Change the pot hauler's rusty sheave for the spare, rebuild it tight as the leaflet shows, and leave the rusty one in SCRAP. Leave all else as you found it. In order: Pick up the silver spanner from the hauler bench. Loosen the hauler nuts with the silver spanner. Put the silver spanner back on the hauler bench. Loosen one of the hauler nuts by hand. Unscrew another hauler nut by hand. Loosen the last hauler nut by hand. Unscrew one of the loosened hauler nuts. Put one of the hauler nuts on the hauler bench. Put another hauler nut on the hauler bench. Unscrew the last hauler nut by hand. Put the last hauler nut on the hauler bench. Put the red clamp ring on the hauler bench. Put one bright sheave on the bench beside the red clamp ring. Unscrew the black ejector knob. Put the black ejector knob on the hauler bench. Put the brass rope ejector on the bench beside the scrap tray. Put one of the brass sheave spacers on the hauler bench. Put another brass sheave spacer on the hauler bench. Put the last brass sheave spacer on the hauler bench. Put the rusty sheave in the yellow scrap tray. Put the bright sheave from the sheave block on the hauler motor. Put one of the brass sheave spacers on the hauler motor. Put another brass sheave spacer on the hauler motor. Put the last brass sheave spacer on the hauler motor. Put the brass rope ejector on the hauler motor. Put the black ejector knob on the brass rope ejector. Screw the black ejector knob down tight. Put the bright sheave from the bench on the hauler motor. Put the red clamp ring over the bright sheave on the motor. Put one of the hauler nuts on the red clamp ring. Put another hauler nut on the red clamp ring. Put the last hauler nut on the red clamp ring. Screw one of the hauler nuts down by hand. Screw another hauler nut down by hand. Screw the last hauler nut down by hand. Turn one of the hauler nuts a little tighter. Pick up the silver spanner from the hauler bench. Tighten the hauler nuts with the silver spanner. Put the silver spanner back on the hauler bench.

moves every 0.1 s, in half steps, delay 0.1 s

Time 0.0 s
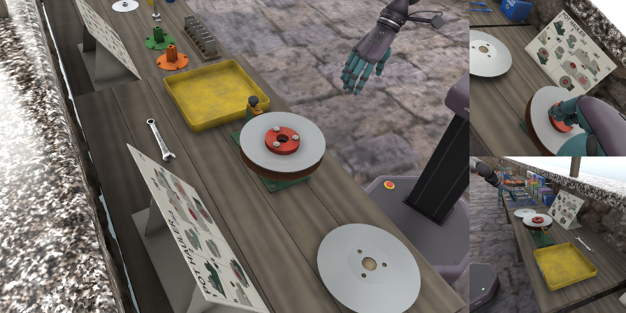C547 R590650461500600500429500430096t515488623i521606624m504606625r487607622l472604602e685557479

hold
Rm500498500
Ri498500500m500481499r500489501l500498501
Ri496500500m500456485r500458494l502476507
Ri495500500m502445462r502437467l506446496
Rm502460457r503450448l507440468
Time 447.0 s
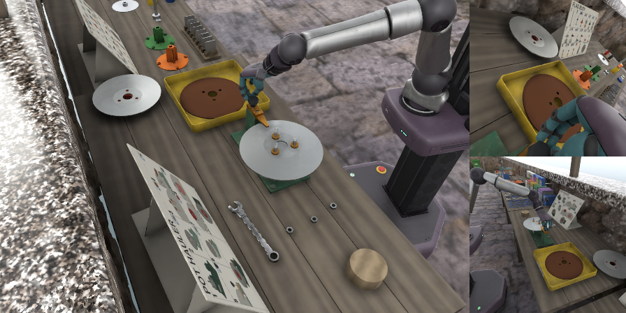C547 R515685487499600501422499562000t499549618i524558625m506558625r490542558l479541553e624608474

Rt516487506r500499503l500499503
hold
R499498472t513487506i500500499r500500502
R501494480t512483507i500504500m500504501r500500502l500500502
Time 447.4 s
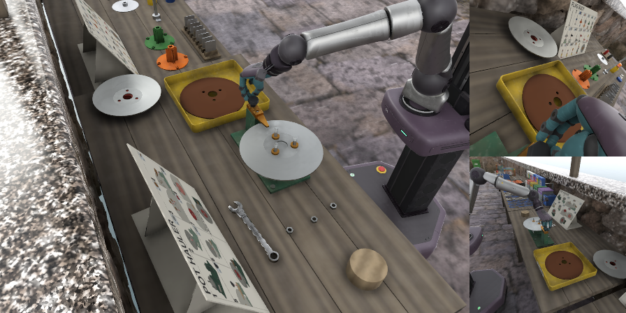C547 R515685487499600501422499562000t499549617i524558625m506558625r490541562l478540556e624608474

R500490488t512475507i501512501m500513501l501499502
R502486498498498500500t511470507i500517501m500517501r500500502l501499503
R504486501498496500500t512469507i500514500m500514500r500500502l500500502
R504490501498492498500t516472504
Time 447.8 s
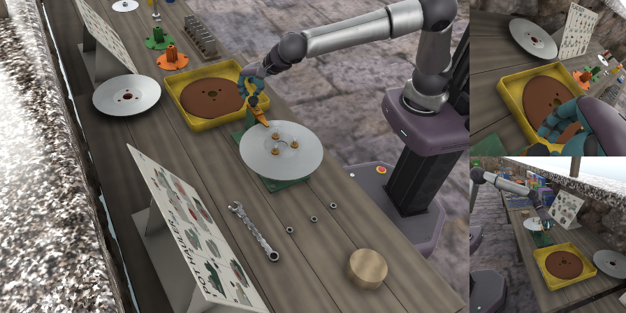C547 R515684486499600501421499562017t498538619i524570626m506570626r490541564l479539558e624608474

R504492501498486498500t519479502r500499501l500500501
R506488501498478498500t513491501r500499501
R508484497498474500500t502503501
R508486497498474500500t496507500
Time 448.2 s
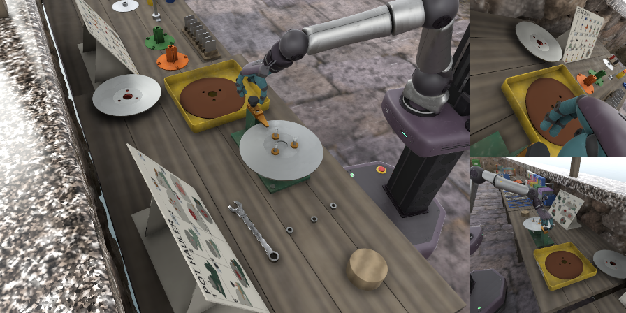C547 R515683486500600500417500556054t519508624i524577626m506577626r490540566l479539560e625606477

R506488497498480500500t495506500
R506492499498486498500t498503500
R504496499
hold
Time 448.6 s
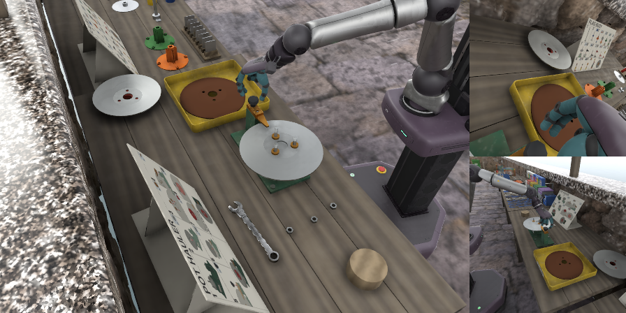C547 R516681485500600499411501546047t515515625i524577626m506577626r490540566l479539560e627604481

hold
hold
Rt504501500i497508500m498500500
Ri497517500
hold
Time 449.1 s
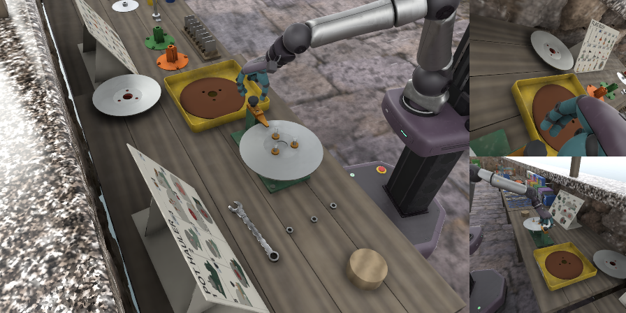C547 R516681485501600498411501545047t516516625i523579626m506577626r490540566l479539560e627604481

Rt501500500i499510500
hold
Ri500502500
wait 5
R501498504
hold
hold
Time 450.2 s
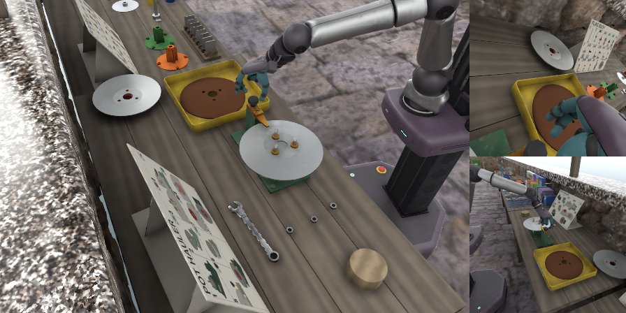C547 R516681485501600498411501545055t519516625i521596626m504577626r490540566l479539560e627604481

hold
hold
R504504497502494502500
R503508495502488502500
R505514493502484502500
